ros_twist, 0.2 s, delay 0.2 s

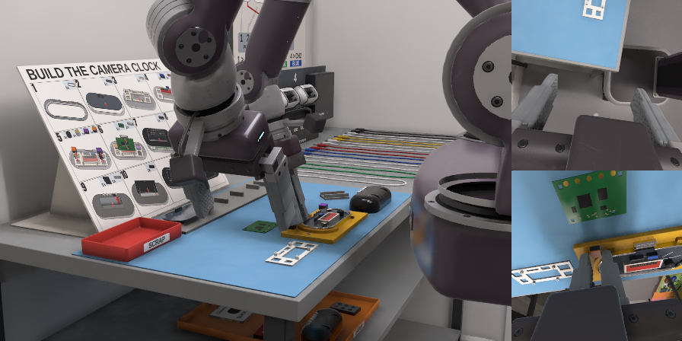R 364 -216 812, -33 4 -94, -11 -99 0, 14. L 336 77 900, -5 -50 -87, -99 11 -1, 94. Base. Camera 71 734 1089, 35 -92 -20, -93 -35 0

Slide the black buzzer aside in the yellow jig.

right_twist: {linear: {x: -0.017, y: -0.039, z: 0.029}, angular: {x: 0.16, y: -0.17, z: 0.55}}
right_gripper: {position: 0.019}
left_twist: {linear: {x: 0.000, y: 0.000, z: 0.000}, angular: {x: 0.00, y: 0.00, z: 0.00}}
left_gripper: {position: 0.094}
cmd_vel: {linear: {x: 0.000, y: 0.000}, angular: {z: 0.00}}
